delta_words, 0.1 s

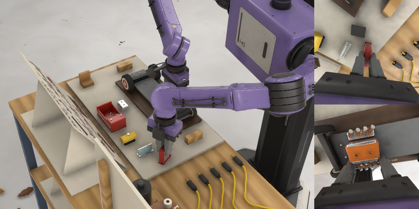R 64 1068 1239, 0 100 0, -54 0 84, 61. L 27 1070 995, 0 100 0, 85 0 -53, 17. Base. Camera 1914, 0 67 75, 100 0 0

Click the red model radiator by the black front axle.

R right 1 up 13 tipaway 0 open 7 L up 9 close 17 B500500500
